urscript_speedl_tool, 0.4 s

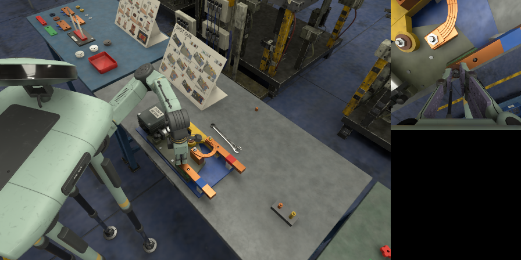R -59 902 561, 0 100 0, 17 0 -99, 16. Base. Camera 1005, 0 79 62, 100 0 0

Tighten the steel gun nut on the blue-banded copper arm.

speedl(in_tool([0.000, 0.000, 0.000, 0.00, 0.00, 0.02]), a=5)
rq_move(189)
set_base([0.000, 0.000, 0.000])
